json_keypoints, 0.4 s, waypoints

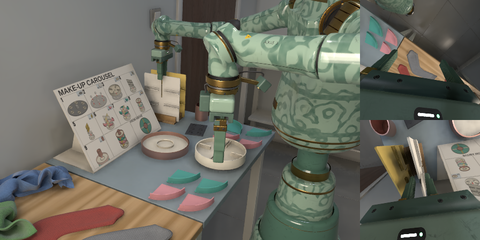R 566 -396 985, 0 0 -100, 33 94 0, 25. L 328 400 1082, -1 -1 -100, 0 100 -1, 110. Base. Camera 353 1115 1440, 8 -91 -40, -99 -10 3
{"right": {"points": [565.2, -396.3, 1105.2, 558.1, -417.5, 985.1, 573.0, -374.9, 985.2]}, "left": {"points": [329.0, 401.7, 1202.2, 328.2, 465.2, 1081.4, 327.9, 335.2, 1083.1]}, "base": [0.0, 0.0, 0.000]}

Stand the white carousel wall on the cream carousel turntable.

{"right": {"points": [565.1, -396.0, 1091.2, 562.3, -405.5, 971.2, 568.9, -386.5, 971.2]}, "left": {"points": [328.9, 401.9, 1202.1, 328.1, 465.3, 1081.3, 327.8, 335.3, 1083.0]}}
